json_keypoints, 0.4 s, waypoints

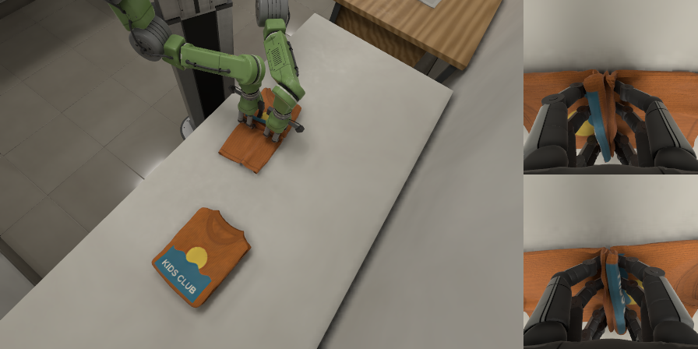R 317 19 819, 5 5 -100, -47 88 2, 9, tips 18 -14 146, 18 10 147, -18 13 146, -18 -13 147. L 411 65 819, -5 -2 -100, 45 -89 -1, 20, tips 18 8 147, 18 -27 147, -18 -24 147, -18 8 148. Base. Camera 776 -266 1622, -28 24 -93, 49 87 8
{"right": {"points": [310.6, 13.6, 938.7, 323.5, 6.5, 818.7, 310.0, 32.1, 819.2], "thumb": [18.3, -14.4, 146.0], "index": [18.4, 10.5, 146.6], "middle": [-18.4, 13.5, 146.5], "ring": [-18.4, -12.6, 146.8]}, "left": {"points": [417.5, 67.2, 939.3, 420.3, 47.6, 819.3, 402.2, 83.0, 819.7], "thumb": [18.4, 8.3, 147.1], "index": [18.4, -27.5, 146.6], "middle": [-18.4, -24.1, 146.9], "ring": [-18.4, 8.2, 147.6]}, "base": [0.0, 0.0, 0.000]}

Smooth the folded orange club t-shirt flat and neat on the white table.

{"right": {"points": [310.4, 12.8, 935.6, 321.2, 9.3, 815.7, 311.6, 27.5, 816.0], "thumb": [18.3, 12.5, 132.1], "index": [18.4, -26.9, 122.0], "middle": [-18.4, -24.9, 122.7], "ring": [-18.4, 26.8, 122.0]}, "left": {"points": [416.6, 68.5, 934.2, 416.0, 54.2, 814.3, 403.7, 78.4, 814.6], "thumb": [18.4, -0.6, 143.9], "index": [18.4, -17.9, 144.3], "middle": [-18.4, -14.7, 144.0], "ring": [-18.4, -1.8, 142.9]}}
